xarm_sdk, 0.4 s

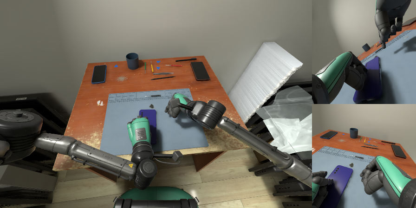R 455 -47 806, 8 47 -88, 100 -4 7, 0, tips 21 44 80, 18 47 124, 6 43 74, -10 40 66, -22 39 60. L 405 52 779, 59 11 -80, -79 -15 -60, 0, tips 21 -44 80, 17 -51 125, 6 -44 74, -10 -40 67, -22 -39 60. Base. Head 0 44. Camera 146 0 1259, 60 0 -80, 0 -100 0
right.set_servo_cartesian([454.7, -47.1, 805.6, 175.2, -28.2, 90.3])
right.set_gripper_position(0)
right.move_thumb(21.1, 43.8, 80.3)
right.move_index(17.7, 47.4, 124.5)
right.move_middle(6.0, 43.4, 74.4)
right.move_ring(-10.0, 40.5, 66.0)
right.move_little(-22.2, 38.7, 60.0)
left.set_servo_cartesian([405.0, 51.9, 779.4, -143.2, -0.2, -79.3])
left.set_gripper_position(0)
left.move_thumb(21.1, -43.9, 80.3)
left.move_index(16.7, -50.6, 125.3)
left.move_middle(6.2, -43.6, 74.1)
left.move_ring(-10.2, -40.3, 66.5)
left.move_little(-22.5, -38.8, 59.7)
base.move(0.0, 0.0, 0.0)
head.move(0.1, 43.9)

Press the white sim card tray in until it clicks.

right.set_servo_cartesian([455.7, -20.3, 778.9, 175.3, -28.2, 90.2])
right.move_thumb(21.1, 43.9, 80.2)
right.move_index(17.1, 47.3, 125.0)
right.move_middle(6.0, 43.4, 74.3)
right.move_ring(-9.7, 40.2, 66.8)
right.move_little(-22.0, 39.2, 60.8)
left.set_servo_cartesian([406.6, 53.6, 768.1, -143.7, 0.2, -79.3])
left.move_thumb(21.2, -44.0, 80.8)
left.move_index(15.9, -51.2, 125.1)
left.move_middle(6.5, -43.4, 74.8)
left.move_ring(-9.8, -40.0, 66.8)
left.move_little(-22.2, -38.7, 60.3)
base.move(0.1, 0.0, 0.0)
head.move(0.2, 43.9)
